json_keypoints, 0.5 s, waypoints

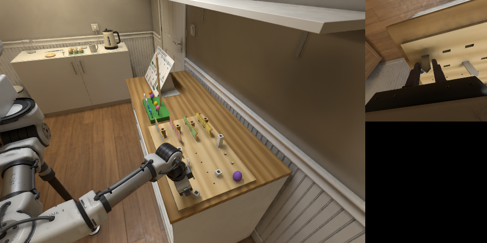R 709 -244 878, 27 0 -96, 1 100 0, 30. Base. Camera 561 -578 1498, 29 73 -62, 93 -37 1
{"arm": {"points": [677.2, -243.9, 993.3, 708.7, -269.1, 877.6, 709.4, -219.2, 877.7]}, "base": [0.0, 0.0, 0.000]}

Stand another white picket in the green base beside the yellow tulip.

{"arm": {"points": [677.2, -243.9, 1005.2, 708.9, -254.2, 889.5, 709.2, -234.2, 889.6]}}
